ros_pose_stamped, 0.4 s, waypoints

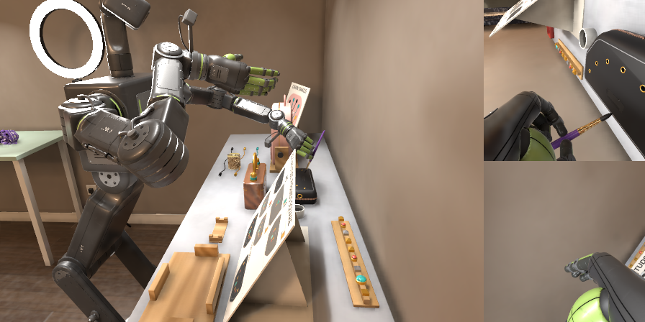R 411 -19 509, 45 89 -2, 82 -43 -38, 96, tips 15 -12 123, 21 106 124, 4 106 125, -13 107 122, -28 104 102. L 560 346 136, 82 1 -58, -3 100 -3, 0, tips 18 -35 107, 19 -54 108, 7 -45 63, -10 -43 56, -22 -42 51. Base. Camera 557 -863 577, -21 91 -35, 98 21 -5
right_pose: {position: {x: 0.4113, y: -0.0191, z: 0.5087}, orientation: {x: -0.668, y: -0.247, z: -0.516, w: 0.476}}
right_gripper: {position: 0.0960}
right_thumb: {thumb_x: 0.0149, thumb_y: -0.0120, thumb_z: 0.1231}
right_index: {index_x: 0.0211, index_y: 0.1056, index_z: 0.1242}
right_middle: {middle_x: 0.0039, middle_y: 0.1063, middle_z: 0.1253}
right_ring: {ring_x: -0.0125, ring_y: 0.1067, ring_z: 0.1216}
right_little: {little_x: -0.0282, little_y: 0.1043, little_z: 0.1022}
left_pose: {position: {x: 0.5604, y: 0.3458, z: 0.1358}, orientation: {x: -0.021, y: 0.888, z: -0.005, w: 0.459}}
left_gripper: {position: 0.0000}
left_thumb: {thumb_x: 0.0182, thumb_y: -0.0348, thumb_z: 0.1068}
left_index: {index_x: 0.0187, index_y: -0.0542, index_z: 0.1081}
left_middle: {middle_x: 0.0066, middle_y: -0.0452, middle_z: 0.0626}
left_ring: {ring_x: -0.0102, ring_y: -0.0429, ring_z: 0.0563}
left_little: {little_x: -0.0221, little_y: -0.0422, little_z: 0.0510}
base: {forward: 0.0000, left: 0.0000, turn_left: 0.000}

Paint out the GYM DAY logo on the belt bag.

right_pose: {position: {x: 0.4115, y: -0.0192, z: 0.5086}, orientation: {x: -0.668, y: -0.247, z: -0.516, w: 0.476}}
left_pose: {position: {x: 0.5598, y: 0.3494, z: 0.1345}, orientation: {x: -0.034, y: 0.887, z: 0.001, w: 0.461}}
left_thumb: {thumb_x: 0.0179, thumb_y: -0.0407, thumb_z: 0.1040}
left_index: {index_x: 0.0199, index_y: -0.0480, index_z: 0.1043}
left_middle: {middle_x: 0.0066, middle_y: -0.0452, middle_z: 0.0625}
left_ring: {ring_x: -0.0107, ring_y: -0.0424, ring_z: 0.0568}
left_little: {little_x: -0.0217, little_y: -0.0422, little_z: 0.0510}
base: {forward: 0.0001, left: 0.0000, turn_left: 0.000}
